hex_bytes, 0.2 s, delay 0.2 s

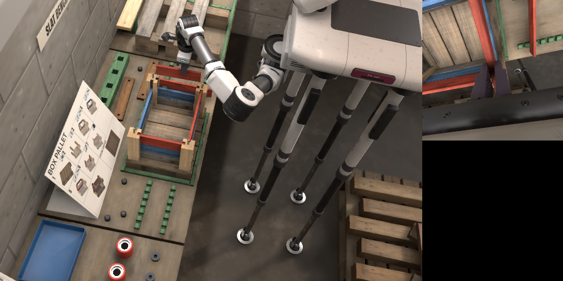R 49 1289 1240, 0 100 0, 17 0 99, 9. Base. Camera 1583, 10 81 58, 99 -12 0

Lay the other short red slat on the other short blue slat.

7F98008AF80781C800FFF800800800
